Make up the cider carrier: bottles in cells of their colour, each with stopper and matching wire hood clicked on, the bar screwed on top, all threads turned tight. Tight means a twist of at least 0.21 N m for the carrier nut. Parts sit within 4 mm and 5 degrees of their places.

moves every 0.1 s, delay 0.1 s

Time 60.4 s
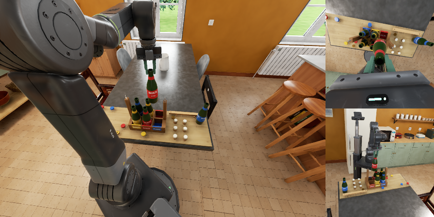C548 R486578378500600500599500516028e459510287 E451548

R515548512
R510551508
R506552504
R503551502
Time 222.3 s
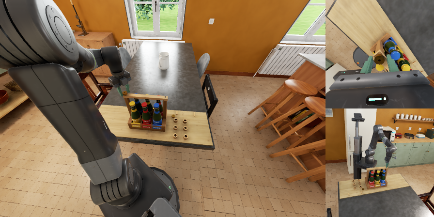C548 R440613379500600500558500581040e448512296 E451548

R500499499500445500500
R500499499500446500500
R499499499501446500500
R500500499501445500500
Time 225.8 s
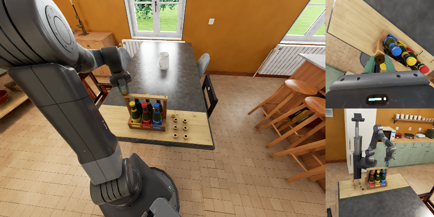C548 R441613379500600500589500545028e448512296 E451548

R499499500500555500500
R499499501500555501500
R500499501500555501500
R500499501501555500500
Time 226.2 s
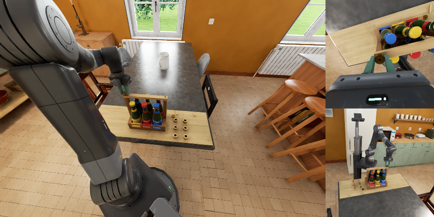C548 R440613379500600499589500455028e448513297 E451548

R500499500501555500500
R500499500501555500500
R500499500500555500500
R500499500500555500500
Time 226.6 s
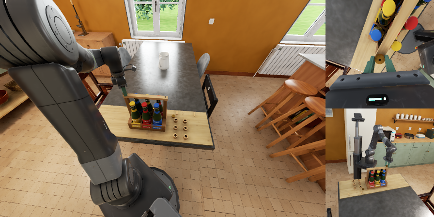C548 R440613379500600500536500407028e448512296 E451548

R500499500501555500500
R500499500501555500500
R500499500500555500500
R500499500500555500500
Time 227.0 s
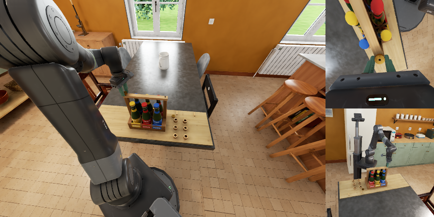C548 R440613379500600500455500411028e448513297 E451548

R500499500500552500500
R500499499500532500500
R500499499500511500500
hold
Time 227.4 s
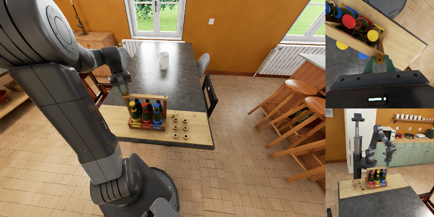C548 R440613379500600500412500452028e448513297 E451548

hold
R500499499500500500511
hold
hold
hold
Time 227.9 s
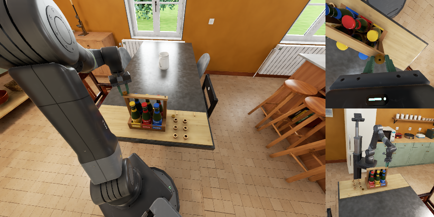C548 R440613379500600500412500452040e448513297 E451548

R500499499500496500500
R500499499500478500500
R500500499500459500500
R500500499501451500500
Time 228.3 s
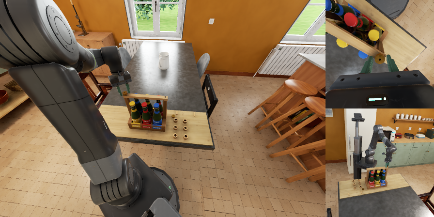C548 R440613379500600500420500440039e448513297 E451548

R500499499501449500500
R500499498500448500500
R499500499500448500500
R499500499500449500500
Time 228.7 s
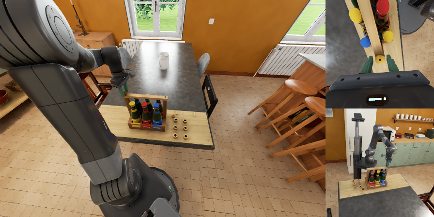C548 R440613379500600500484500401039e448512296 E451548

R500499499500449500500
R500499499500449500500
R500499499500449500500
R500499499500449500500
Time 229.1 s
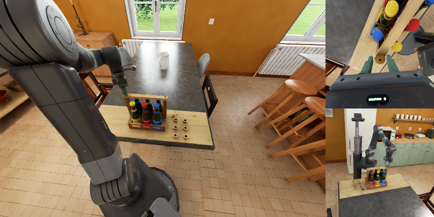C548 R440613379500600500558500418039e448513297 E451548

R500499499500449500500
R500500499501448500500
R500500499501448500500
R500499498500449500500
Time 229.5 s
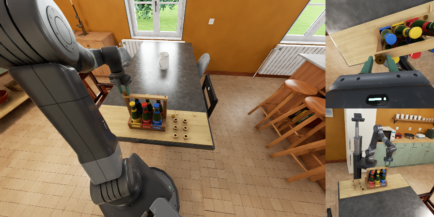C548 R440613379500600500600500493039e448512296 E451548

R500499499500449499500
R500500499500449499500
R500500499500449500500
R500499499500449500500
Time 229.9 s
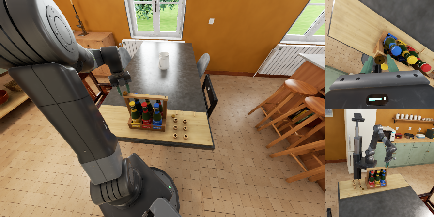C548 R440613379500600500576500565039e448513297 E451548

R500499499500449500500
R500499499500448500500
R500499499500448500500
R500499499501449500500
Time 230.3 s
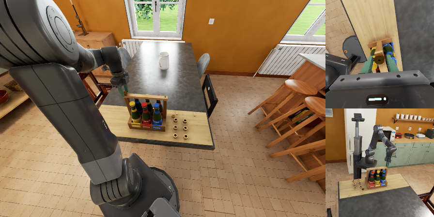C548 R440613379500600500518500598039e448513297 E451548

R499500499501449500500
R500500498500449500500
R500500498500449500500
R500499499500449500500
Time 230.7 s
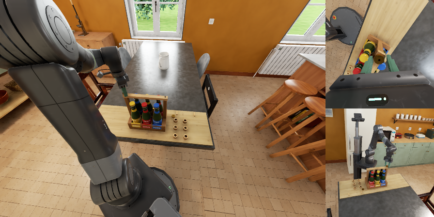C548 R440613379500600500443500582039e448513296 E451548

R500499499500448500500
R500499499500448500500
R500499499500453500500
R500499499500471500500
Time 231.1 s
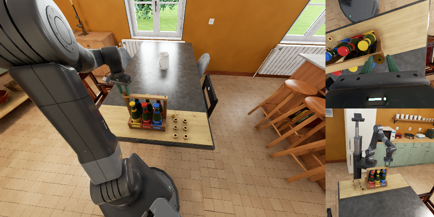C548 R440613379500600500402500518039e448513297 E451548

R500500499500490500500
hold
R500499499501500500478
hold
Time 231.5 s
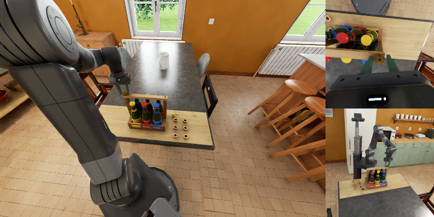C548 R440613379500600500400500492039e448513297 E451548

hold
hold
hold
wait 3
R500500499500523500500
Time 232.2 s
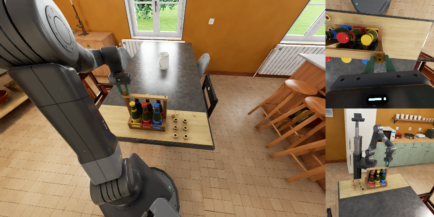C548 R440613379500600500400500492029e448512296 E451548

R500500499500547500500
R499500499500555500500
R499500499500555500500
R499500499500555501500
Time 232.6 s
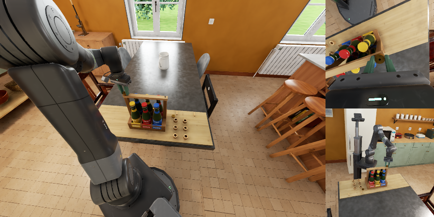C548 R441613379500600500411500546029e448512296 E451548

R499500499500555501500
R499500499500555500500
R499500499500555500500
R499500500500555501500
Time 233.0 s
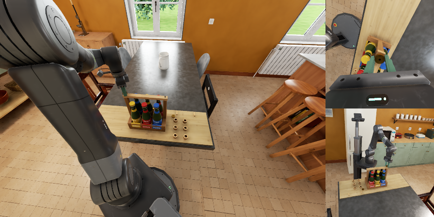C548 R441613379501600500485500599029e448512296 E451548

R499500500500555501500
R499500500500555500500
R499500500500555500500
R499500500500555500500
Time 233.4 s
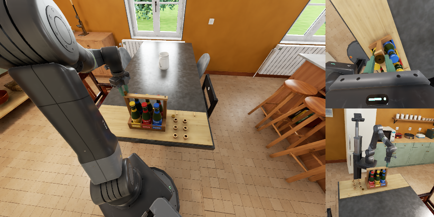C548 R441613379500600500555500584029e448512297 E451548

R499500501500555500500
R499500501501555500500
R499499501501555500500
R499499501501555500500
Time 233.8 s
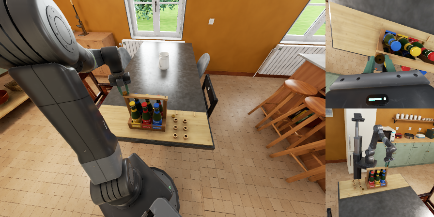C548 R440613379500600500599500516029e448513297 E451548

R500499501501555500500
R500499501501555500500
R500499501500555500500
R500499501500555500500
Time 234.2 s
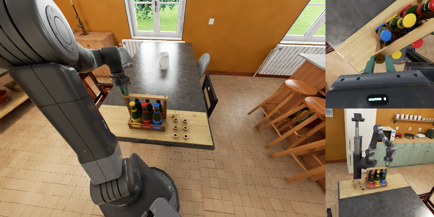C548 R440613379500600500578500437029e448512297 E451548

R500499500500555500500
R500499500500555500500
R500499500500555499500
R501499500500555499500
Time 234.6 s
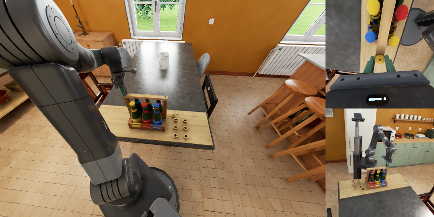C548 R440613379500600500495500400029e448512297 E451548

R501499500500555500500
R500499499500555500500
R500499499500551500500
R500499499500532500500
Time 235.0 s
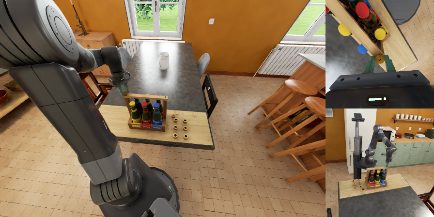C548 R440613379500600500423500436029e448513296 E451548

R500499499500512500500
hold
hold
R500499499500499500511
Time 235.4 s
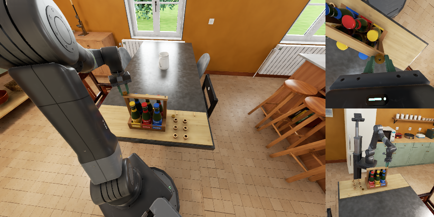C548 R440613379500600500412500452029e448513297 E451548

hold
R500499499500500500500
hold
hold
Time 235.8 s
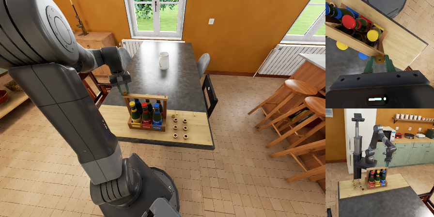C548 R440613379500600500412500452038e448513297 E451548

hold
R500499499500496500500
R500499499500478500500
R500500499500459500500
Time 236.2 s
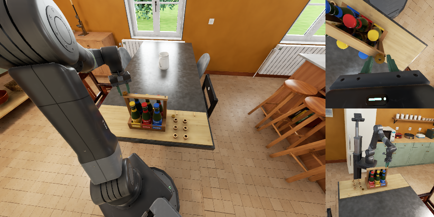C548 R440613379500600500416500446040e448513297 E451548

R500500499500451500500
R500500499500449500500
R500499498500449500500
R500499498500449500500
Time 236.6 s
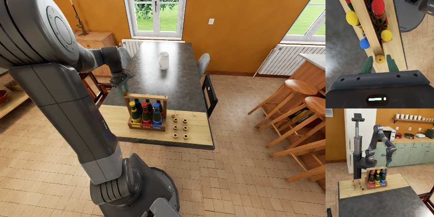C548 R440613379500600500474500403040e448513297 E451548

R500499499500448500500
R500500499500448500500
R500500499500449500500
R499499499500449500500
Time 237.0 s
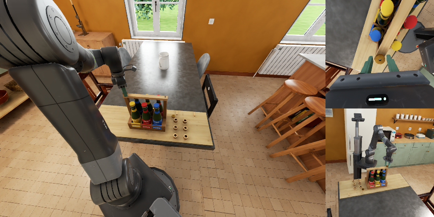C548 R441613379500600500550500413040e448513297 E451548

R499499499500449500500
R500499499500449500500
R500499499500449500500
R500499499500449500500
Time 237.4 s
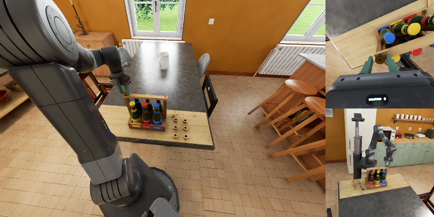C548 R440613379500600500596500474040e448513297 E451548

R500500499500448500500
R500500499500448500500
R500499499500449500500
R500499499500449500500
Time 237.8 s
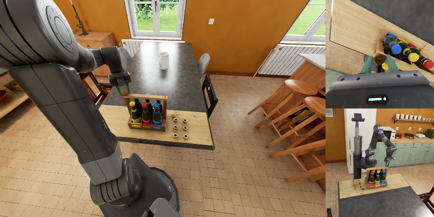C548 R440613379500600500587500550040e448513297 E451548

R500499498500449500500
R500500498500449500500
R500500499500449500500
R500499499500449500500
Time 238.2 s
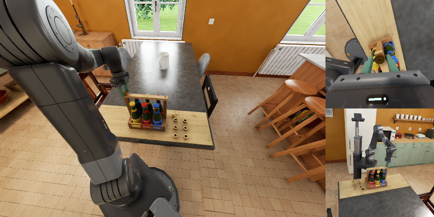C548 R440613379500600500527500596040e448512296 E451548

R500499499501448500500
R500499499501448500500
R500500499500449500500
R500500499500449500500
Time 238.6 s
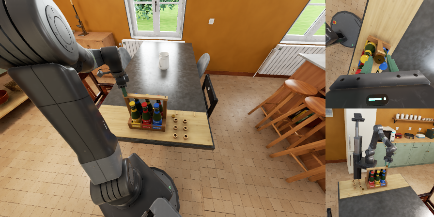C548 R440613379500600500451500587040e448512296 E451548

R500499499500449500500
R500499499500449500500
R500499499500449500500
R500499499500452500500
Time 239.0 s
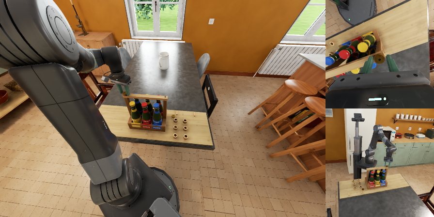C548 R440613379500600500402500518040e448513297 E451548

R500499499501470500500
hold
R499500498500499500500
R499500499500500500477
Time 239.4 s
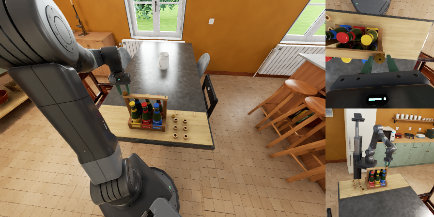C548 R440613379500600500400500492040e448512296 E451548

hold
hold
hold
hold
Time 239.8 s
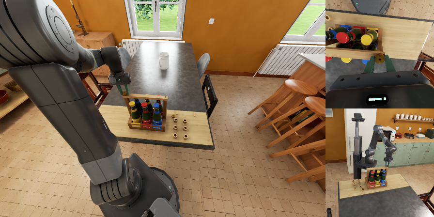C548 R440613379500600500400500492029e448512296 E451548

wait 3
R500499498500523500500
R500499498500547500500
R500499498500554500500
R499499498500555500500
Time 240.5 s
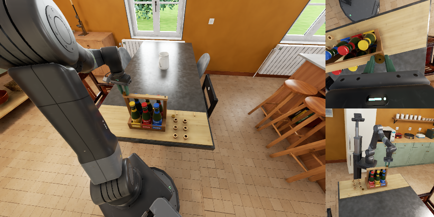C548 R441613379500600500407500536029e448512296 E451548

R499499499500555500500
R499499499500555501500
R499499499500555501500
R498499499500555500500
